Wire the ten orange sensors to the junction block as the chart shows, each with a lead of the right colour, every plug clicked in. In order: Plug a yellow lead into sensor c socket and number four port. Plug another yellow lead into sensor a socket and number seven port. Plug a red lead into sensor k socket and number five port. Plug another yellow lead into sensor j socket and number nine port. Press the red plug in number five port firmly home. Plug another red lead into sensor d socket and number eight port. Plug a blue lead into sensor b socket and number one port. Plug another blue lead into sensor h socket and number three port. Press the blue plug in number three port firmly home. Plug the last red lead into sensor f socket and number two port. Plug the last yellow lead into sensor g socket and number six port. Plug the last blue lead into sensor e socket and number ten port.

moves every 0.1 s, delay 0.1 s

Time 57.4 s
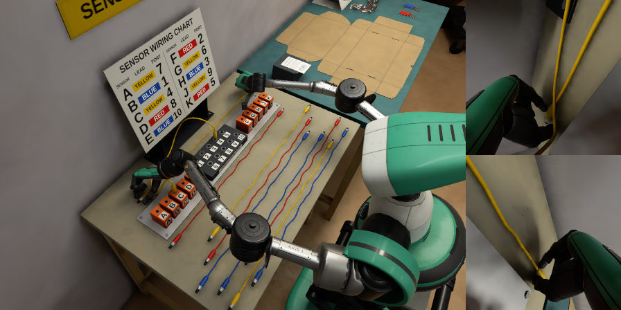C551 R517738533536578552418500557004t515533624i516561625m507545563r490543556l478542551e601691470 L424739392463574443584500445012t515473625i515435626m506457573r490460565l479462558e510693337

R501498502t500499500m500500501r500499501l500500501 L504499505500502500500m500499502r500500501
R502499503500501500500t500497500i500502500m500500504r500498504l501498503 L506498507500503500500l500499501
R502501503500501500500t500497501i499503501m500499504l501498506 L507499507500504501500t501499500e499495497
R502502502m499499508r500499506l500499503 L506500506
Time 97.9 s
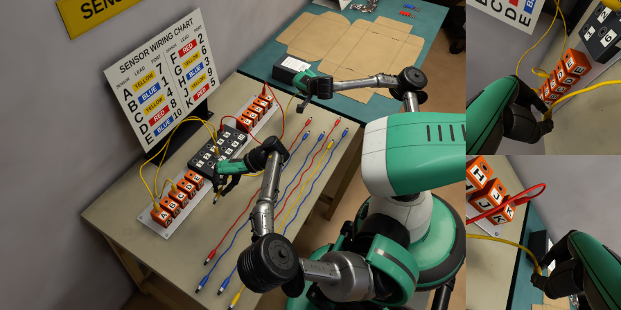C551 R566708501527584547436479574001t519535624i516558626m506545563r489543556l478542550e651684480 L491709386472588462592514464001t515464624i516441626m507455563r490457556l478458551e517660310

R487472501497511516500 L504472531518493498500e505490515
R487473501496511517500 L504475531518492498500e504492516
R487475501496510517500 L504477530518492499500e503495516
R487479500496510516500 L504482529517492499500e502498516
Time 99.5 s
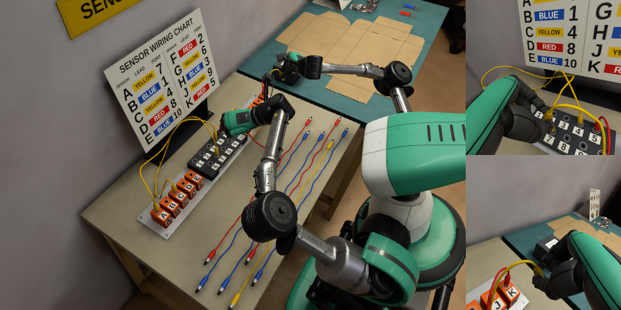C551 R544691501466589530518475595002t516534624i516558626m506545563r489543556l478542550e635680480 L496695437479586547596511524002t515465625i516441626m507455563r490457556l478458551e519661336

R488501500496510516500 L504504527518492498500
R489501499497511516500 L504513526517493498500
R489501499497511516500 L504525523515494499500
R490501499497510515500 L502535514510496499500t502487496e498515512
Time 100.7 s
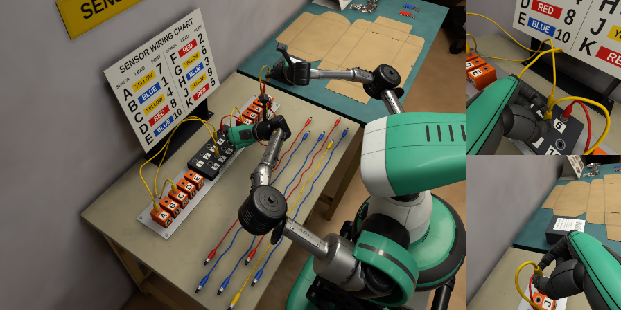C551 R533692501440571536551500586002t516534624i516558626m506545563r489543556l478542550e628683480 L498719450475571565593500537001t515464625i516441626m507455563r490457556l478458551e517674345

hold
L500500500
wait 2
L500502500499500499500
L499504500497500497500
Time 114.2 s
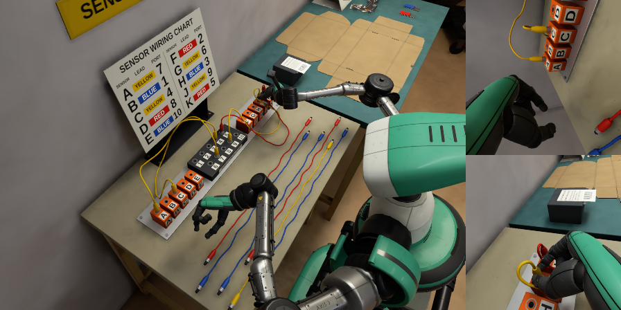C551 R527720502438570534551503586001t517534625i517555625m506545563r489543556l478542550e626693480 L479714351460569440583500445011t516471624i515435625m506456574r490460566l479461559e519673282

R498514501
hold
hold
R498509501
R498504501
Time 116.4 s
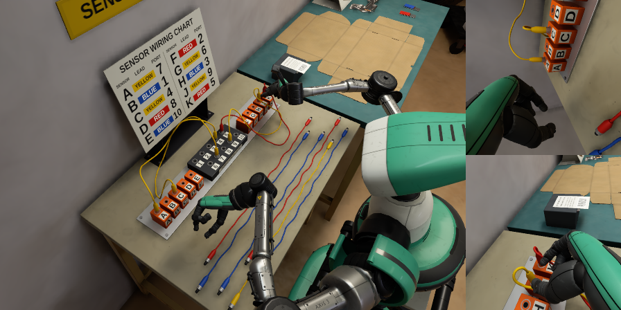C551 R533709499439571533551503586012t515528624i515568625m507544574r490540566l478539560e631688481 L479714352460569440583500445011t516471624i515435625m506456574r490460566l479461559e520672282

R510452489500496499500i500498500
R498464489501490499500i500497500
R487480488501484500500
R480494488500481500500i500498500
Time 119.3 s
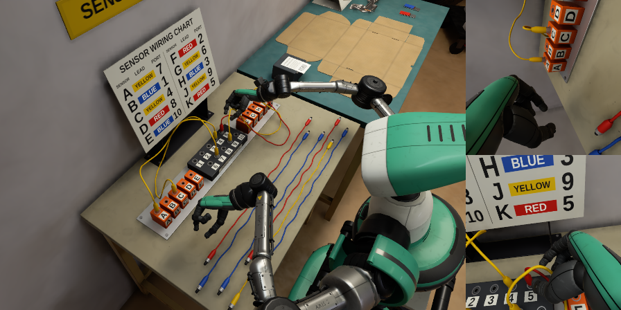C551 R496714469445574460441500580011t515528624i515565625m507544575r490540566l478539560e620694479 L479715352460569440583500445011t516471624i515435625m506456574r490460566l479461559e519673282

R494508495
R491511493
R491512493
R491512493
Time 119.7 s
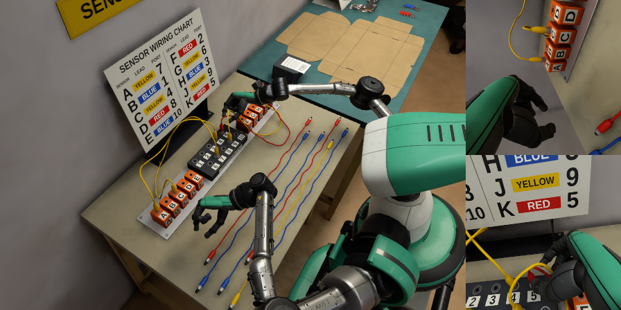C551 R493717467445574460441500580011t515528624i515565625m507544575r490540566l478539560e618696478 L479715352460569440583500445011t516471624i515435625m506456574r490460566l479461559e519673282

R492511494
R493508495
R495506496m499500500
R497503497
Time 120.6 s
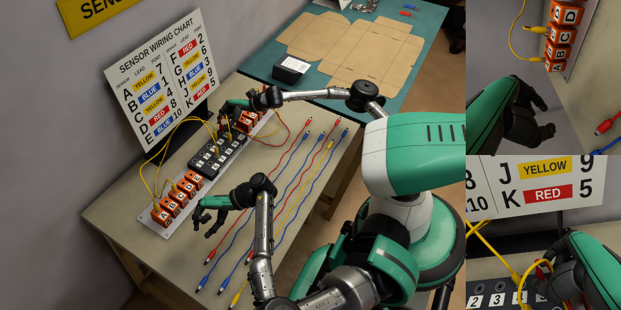C551 R489722464445574460441499580009t515529624i515564625m506543574r490540566l478539560e614697477 L479715352460569440583500445011t516471624i515435625m506456574r490460566l479461559e519673282

Rt500504500i500496500
Rt500504500i501496500
Rt500504500i501496500
R500500500t500504500i501496500
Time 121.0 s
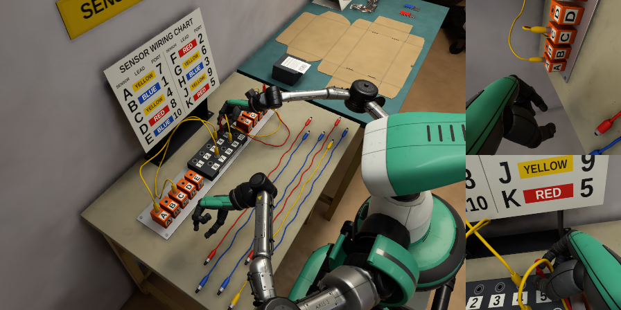C551 R489722464445574460441500580002t515534624i516559626m506543574r490540566l478539560e614697477 L479715352460569440583500445011t516471624i515435625m506456574r490460566l479461559e519673282

Rt500504499i500496499
R499501500t501512496i502488496m500500498r500501498l501500498
R499502499t502520493i503480492m501500497r500500497
R500503499t502522492i503478491m501500497r500500497l501500497
Rt502524490i504477489m500500497r500500497
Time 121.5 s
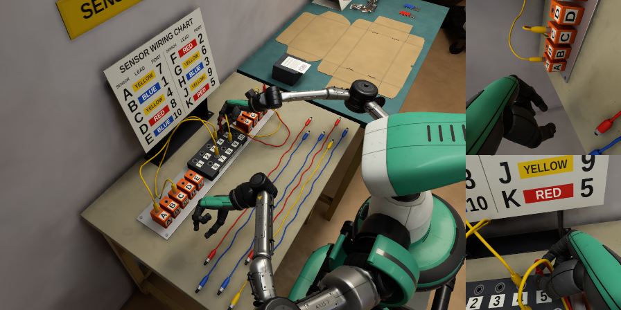C551 R489722464445573460441499580000t516536624i519557625m507544571r490540563l479539557e614698477 L479715352460569440583500445011t516471624i515435625m506456574r490460566l479461559e519673282

R499503500m500500497r500500497l501500497
R499503500m500500497r500500497
R499505500m500500497r500500497l500500498
Rm500500497r500501497l500500498
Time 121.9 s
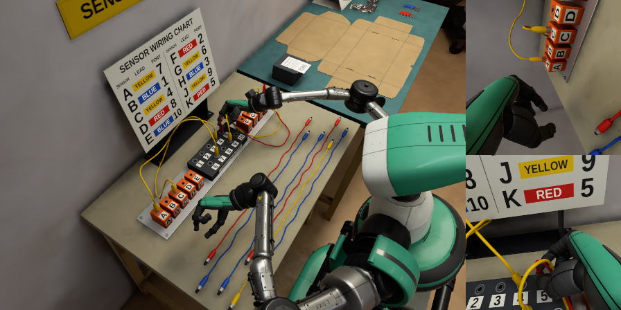C551 R489722464445573460441499580000t515536624i517556625m506544567r490540560l479539554e614698477 L479715351460569440583500445011t516471624i515435625m506456574r490460566l479461559e519673282

hold
R500505500499500499500m500500497r500501498l500501498
hold
hold
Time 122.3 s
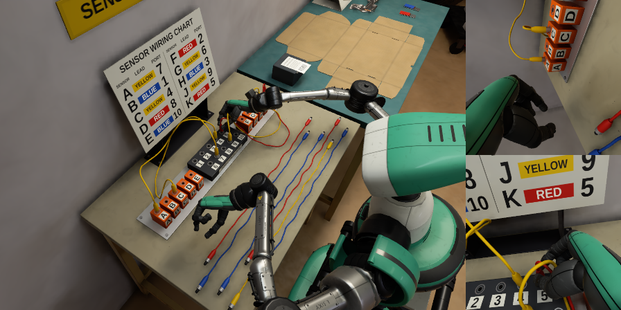C551 R489722464445573459440500580000t515536624i517556625m506544564r490541557l479540552e614698477 L479715351460569440583500445011t516471624i515435625m506456574r490460566l479461559e519673282

Rm500501499r499501499l500501499
Rt503527489i504475488
R500505501t504529487i505472486r500502499l500501499
R501506501t504530486
R501507501
R501507501
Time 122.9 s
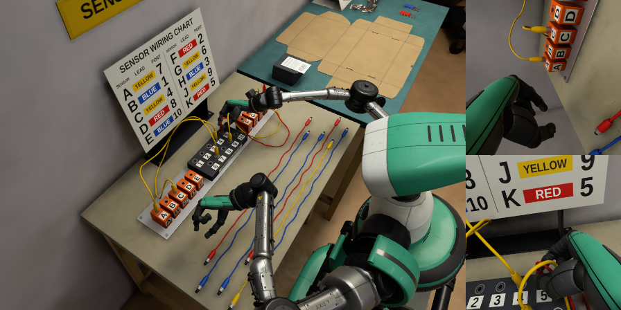C551 R489722464445573459440500580000t515536624i516556625m507545563r490543556l478542551e614698477 L479715351460569440583500445011t516471624i515435625m506456574r490460566l479461559e519673282

R501508501
hold
R500508500
hold
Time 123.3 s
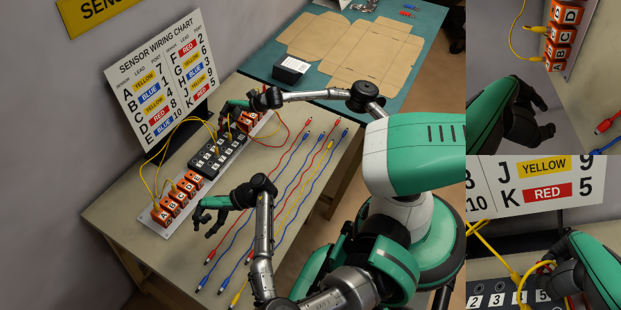C551 R489722464445573459440499580000t515536624i516556625m507545563r490543556l478542551e615698477 L479715351460569440583500445011t516471624i515435625m506456574r490460566l479461559e519673282

R499507500
R499505500
R499502500e498495499
R498499499
R498498499
hold
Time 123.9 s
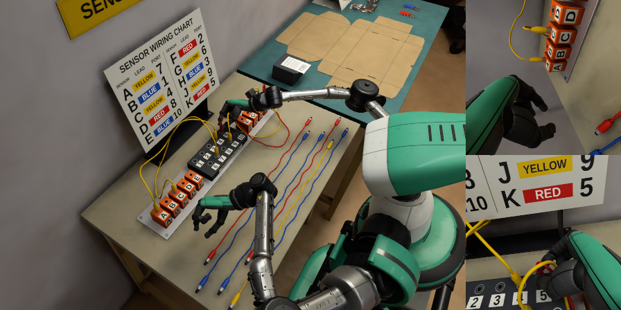C551 R489722464445573459441500580000t514536624i516556625m507545563r490543556l478542551e614696477 L479715352460569439583500445011t516471624i515435625m506456574r490460566l479461559e519672282

hold
hold
R500500500t504530487
R500501500t503522492i504480491m500500502r500499502l500499501
Rt502506498i501496498m500500504r500499503l501499503
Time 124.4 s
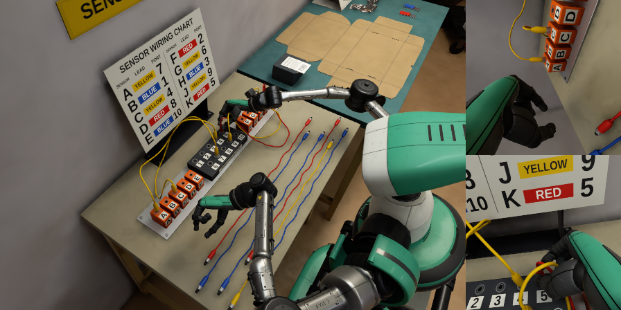C551 R489722464445573459441500580000t514536624i516556625m507545563r490543556l478541551e614696477 L479714352460569440583500445011t516471624i515435625m506456574r490460566l479461559e519672282

Rt501494500i499507500m500498508r500498508l501498507
R500500500t501493500i499509500m500499509r500499505l501499505
R501498501t501493500i499509500m500500507
R506492504t500496500i499504500r500500502l500500502
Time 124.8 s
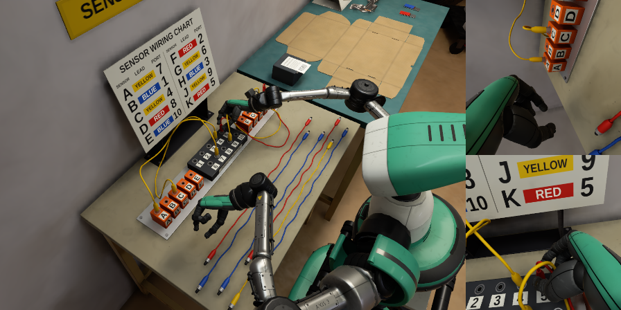C551 R489722464446573459440500580009t515529624i515565625m507544573r490541563l479539557e614696477 L479715352460569440583500445011t516471624i515435625m506456574r490460566l479461559e519672282

R512484508t500499500
R519474514t500501500i500499500r500500502l500500502
R524466517r500500502
R525458518r500499501
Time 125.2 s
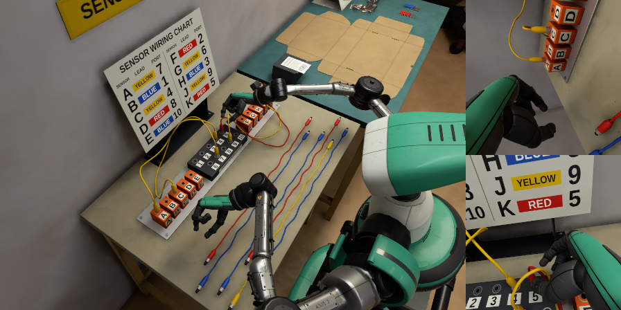C551 R496713469445573459441500581011t515529624i515565625m507544574r490541565l479539559e620693479 L479715352460569440583500445011t516471624i515435625m506456574r490460566l479461559e519672282

R523454516501500499500r500499501
R524459513504499496500
R526471511508498492500
R527487508511497489500
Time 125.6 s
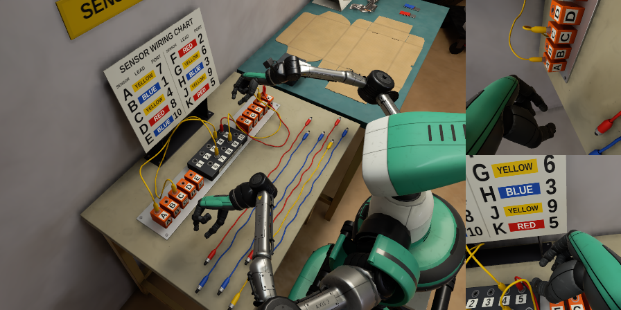C551 R506697475449578463440499580010t515529624i515565625m507544574r490540566l479539559e626688480 L479715352460569440583500445011t516471624i515435625m506456574r490460566l479461559e519672282

R527499506513496487500
R526506504514496486500
R526507504515496485500
R526507504515497486500
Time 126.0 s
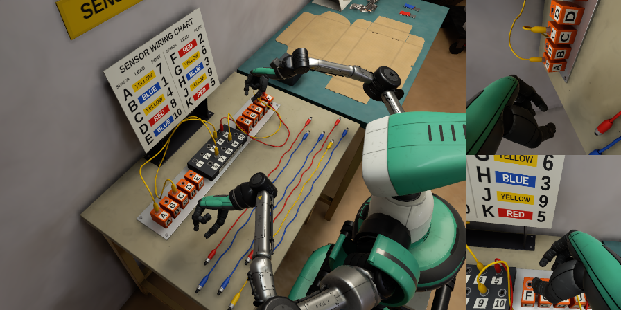C551 R517698478467591477435495576010t515529624i515565625m507544574r490540566l479539559e630684480 L479715352460569439583500445011t516471624i515435625m506456574r490460566l479461559e519672282

R526507504514497486500
R526507503514497486500
R526507504514496486500
R526508504515496486500
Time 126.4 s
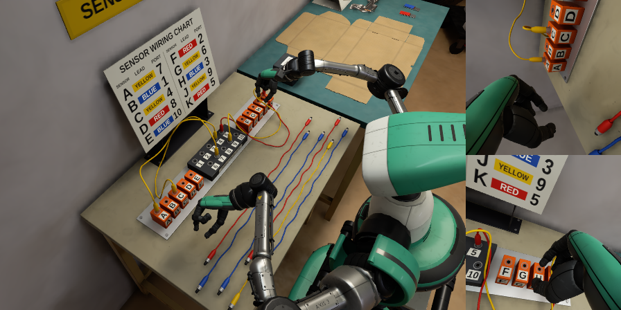C551 R529702480486599495431493572010t515529624i515565625m507544574r490540566l479539559e633683480 L479715352460569440583500445011t516471624i515435625m506456574r490460566l479461559e519672282

R526508504515497486500e506492499
R526507503514497486500
R526508503514497486500
R526509504514496486500 L500500500
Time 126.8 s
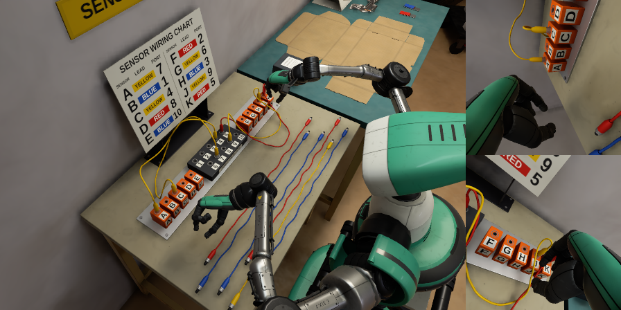C551 R540705483504599516426493567010t515529624i515565625m507544574r490540566l479539559e636681480 L479715352460569440583500445011t516471624i515435625m506456574r490460566l479461559e520672282

R526509504514496486500
R526508504514497486500
R526509503514497486500
R526509503514497486500
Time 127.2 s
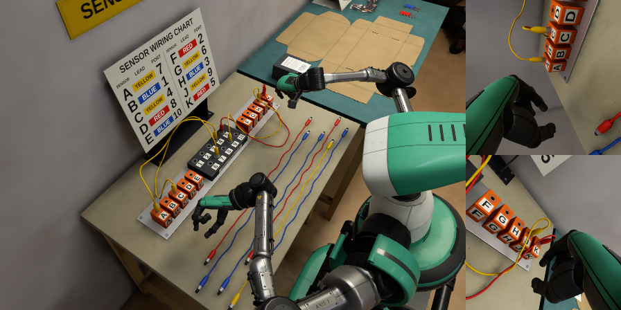C551 R551708485521591535421495562010t515529624i515565625m507544574r490540566l479539559e640681480 L479715352460569439583500445011t516471624i515435625m506456574r490460566l479461559e519672282

R526509503514497486500
R524508503513497487500
R522507503512497489500
R519507503510498490500
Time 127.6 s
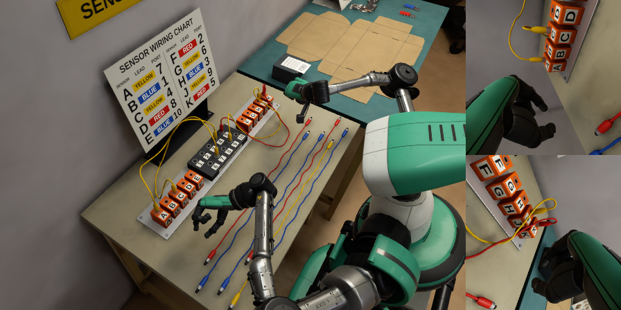C551 R562711487534578552418498557010t515529624i515565625m507544574r490540566l479539559e643682480 L479715352460569440583500445011t516471624i515435625m506456574r490460566l479461559e519672282

R516506502508498492500
R512505502506499494500
R508503501505499495500
R504502501
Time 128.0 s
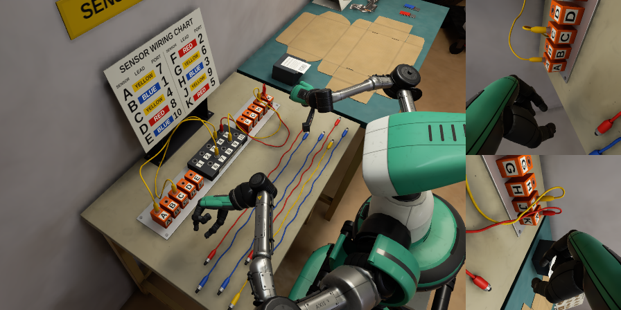C551 R567713488540569560417500555010t515529624i515565625m507544574r490540566l479539559e646683480 L479715352460569440583500445011t516471624i515435625m506456574r490460566l479461559e519672282

R502500500
hold
hold
B499500500
B491500501
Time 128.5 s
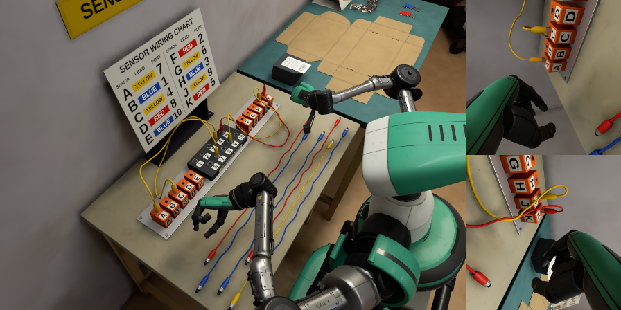C551 R568713488541568561417500555010t515529624i515565625m507544574r490540566l479539559e646683480 L479715352460569439583500445011t516471624i515435625m506456574r490460566l479461559e520672282

B480501501
B473501501
B479501501
hold
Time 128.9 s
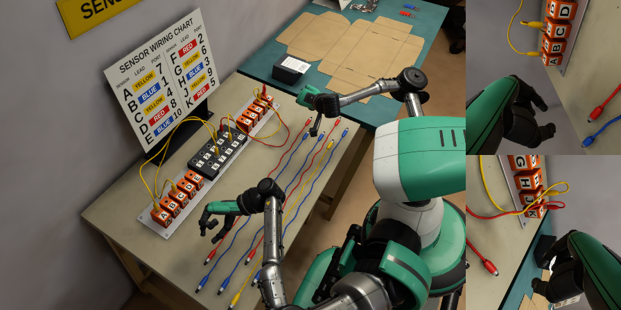C551 R575712482540568561417500555010t515529624i515565625m507544574r490540566l479539559e652683476 L487714345460569440583500445011t516471624i515435625m506456574r490460566l479461559e527672277

hold
hold
hold
hold
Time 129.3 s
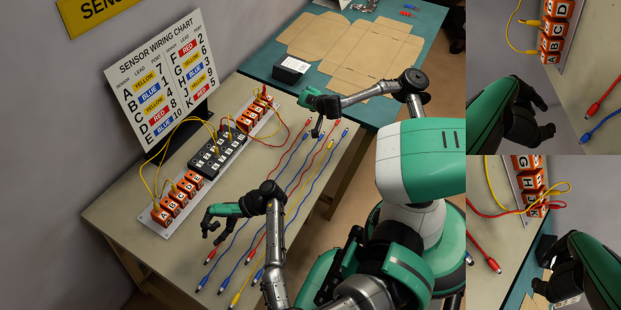C551 R574714484541568561417501555010t515529624i515565625m507544574r490540566l479539559e652683476 L485715346460569439583499445011t516471624i515435625m506456574r490460566l479461559e527672277

hold
hold
hold
hold
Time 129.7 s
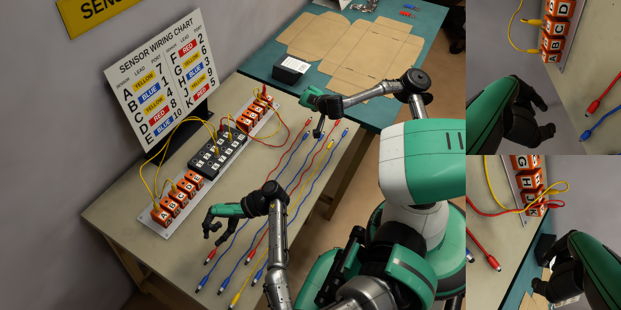C551 R574713483540568561416500555010t515529624i515565625m507544574r490540566l479539559e652683475 L486715346460569439583500445011t516471624i515435625m506456574r490460566l479461559e527672276

hold
R501507499 L501507499
R501516500 L501515500
R500524501 L500524500
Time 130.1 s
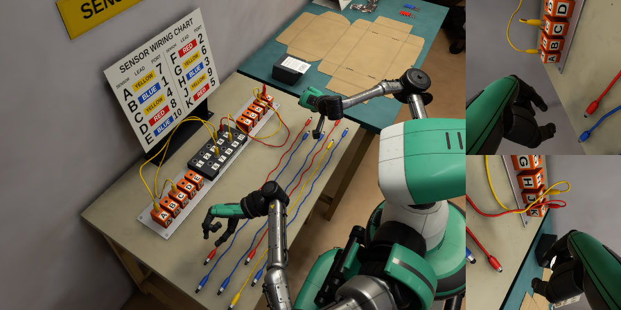C551 R575716483540568561417500555010t515529624i515565625m507544574r490540566l479539559e653684476 L486718346460569439584500445011t516471624i515435625m506456574r490460566l479461559e527673277

R500526501 L500526500
R501526500500501500500 L501526499
R502523499 L501522499
R501518499 L500517500
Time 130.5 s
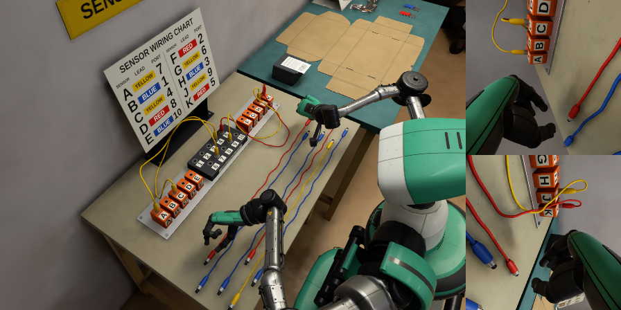C551 R575726483541568561417500556010t515529624i515565625m507544574r490540566l479539559e652687476 L486728346460569439583500445011t516471624i515435625m506456574r490460566l479461559e525677277

R500513500 L500513500e499499504
R500507500 L500507500e500497503
R500503500 Le500499501
hold
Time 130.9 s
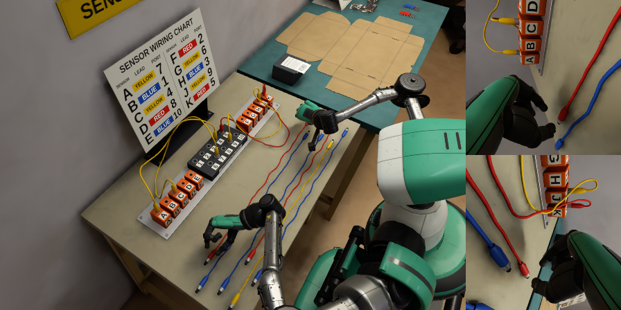C551 R575730483541568561417500556010t515529624i515565625m507544574r490540566l479539559e652689476 L486731346460569439583500445011t516471624i515435625m506456574r490460566l479461559e525677278

hold
R500507500 L500507500499500500500
R500513500500499500500 L499514500
R500517500 L499517500
